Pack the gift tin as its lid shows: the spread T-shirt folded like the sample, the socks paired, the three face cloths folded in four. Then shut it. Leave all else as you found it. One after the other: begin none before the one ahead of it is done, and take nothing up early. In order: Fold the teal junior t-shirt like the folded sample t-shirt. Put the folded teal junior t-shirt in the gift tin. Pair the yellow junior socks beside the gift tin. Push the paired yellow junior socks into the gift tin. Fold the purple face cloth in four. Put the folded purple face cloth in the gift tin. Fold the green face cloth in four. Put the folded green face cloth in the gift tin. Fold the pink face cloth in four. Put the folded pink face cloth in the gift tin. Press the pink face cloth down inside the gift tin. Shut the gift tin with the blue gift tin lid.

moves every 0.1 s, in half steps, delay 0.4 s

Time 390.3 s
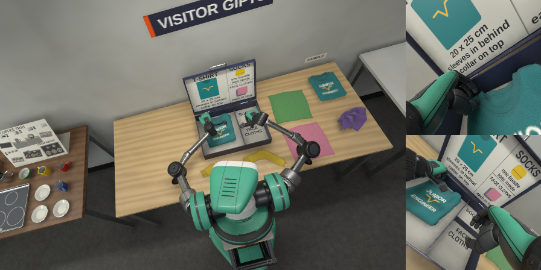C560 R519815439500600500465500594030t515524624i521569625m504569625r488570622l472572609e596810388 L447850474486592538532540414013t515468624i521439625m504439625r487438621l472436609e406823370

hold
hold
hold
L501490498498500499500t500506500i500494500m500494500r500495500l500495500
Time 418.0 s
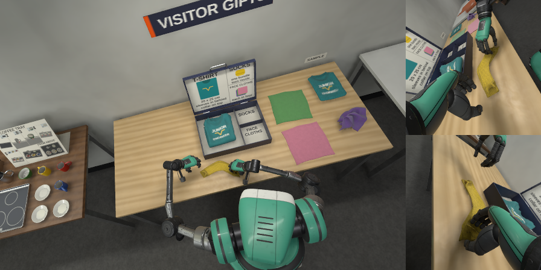C560 R493856374496600501410496543043t515518624i521576625m504576625r488576621l472578610e596838349 L429835376501600500416501446042t515482624i521425626m504425625r487424622l472422609e405820290

Rm500499500
hold
hold
R500504500
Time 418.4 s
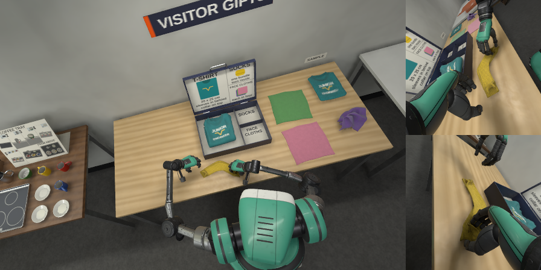C560 R493857374496600502410495543043t515518624i521575625m504576625r488576621l472578610e596839348 L429835376501600500416501446042t515482624i521425626m504425625r487424622l472422609e405820290

R500502500m500499501
hold
R501502498
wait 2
R500502500t500503500i500497500m500496500r500498500l500499500
R497502500t500505500i500495500m500494500r500495500l500496500
R496502502i500495500
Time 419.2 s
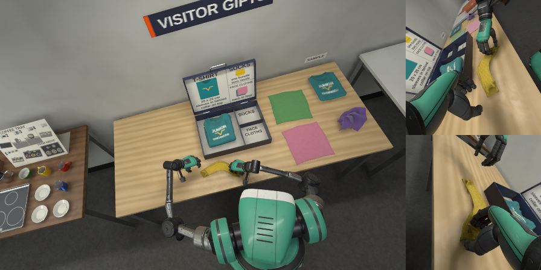C560 R493857374496600502410496543042t515518624i521575625m504575626r488576621l472578610e596839348 L429835376501600500416501446042t515482624i521425626m504425625r487424622l472422609e405820290

R496504502t500504500i500495500m500494500r500495500l500496500
Rt500504500i500495500m500494500r500495500l500496500
R497502500t500504500i500495500m500495500l500495500
R496502502t499504500i500495500m500495500r500495500l500495500
R496504502t499505500i500495500m500495500r500496500l500495500
R496504502t500505500i500495500m500495500r500496500l500494500
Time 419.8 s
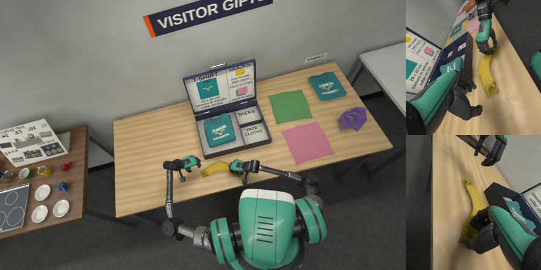C560 R492857374496600502410496543031t516523624i521569625m504568626r488570621l472573610e595839349 L429835376501600500416501446042t515482624i521425626m504425625r487424622l472422609e405820290

Rt500505500i500495500m500495500r500495500l500494500
R497504500t500505500i500494500m500495500l500494500
R496504502t500505500i500494500m500495500r500495500l501494500
R496504502t500505500i500494500m500495500r500495500l501494500
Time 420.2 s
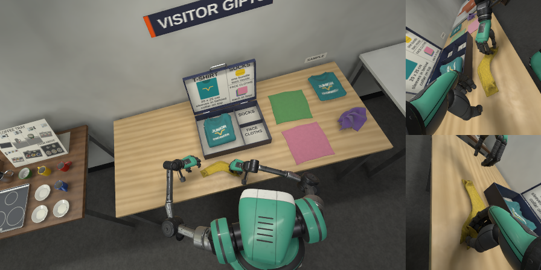C560 R491857374496600502410496543019t515529625i521563626m504562625r488564621l472567610e594839349 L429835376501600500416501446042t515482624i521425626m504425625r487424622l472422609e405820290

R497504500t500505500i500494500m500495500r500495500l500494500
R499504502t500505500i500494500m500495500r500495500l500494500
R497504503t500506500i500493499m500495500r500495500l500494500
Rt500507499m500495499r500495500l500495499
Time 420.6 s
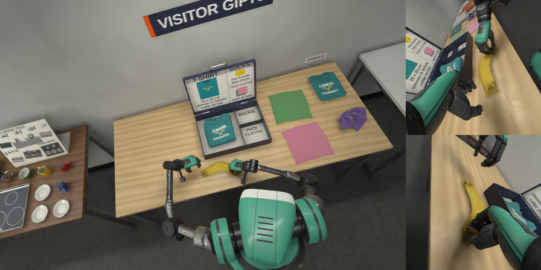C560 R491857375496600502410496543007t515534625i521556626m504556625r488558621l472559610e593839349 L429835376501600500416501446042t515482624i521425626m504425625r487424622l472422609e405820290

Rm500499500r500494500
Rt501517494i499490496m500497498
Rt503528488i498484493m500494496
Rt504535483i497480491m501491495
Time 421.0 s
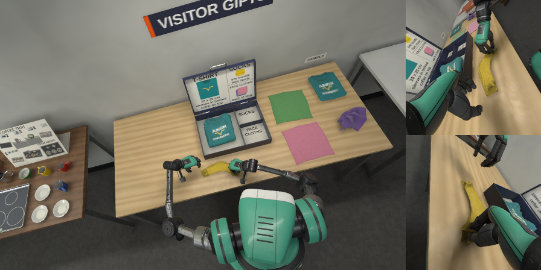C560 R490857375496600502410496542000t515536626i521551626m504551626r488552622l472551610e593839350 L429835376501600500416501446042t515482624i521425626m504425625r487424622l472422609e405820290

Rm501492496
hold
hold
hold
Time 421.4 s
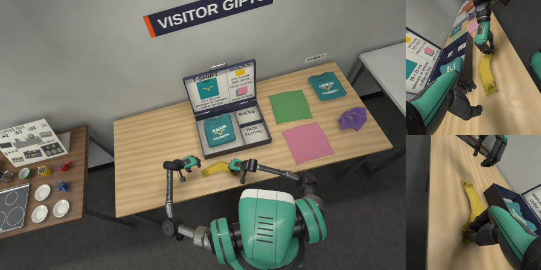C560 R490857375496600501410496542000t514538625i519552626m504550625r488547622l472549609e593839350 L429835376501600500416501446042t515482624i521425626m504425625r487424622l472422609e405820290

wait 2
R498502499498500499500
R498500499
R498496499498500496500
R497492500497500495500
R494490501496498492500
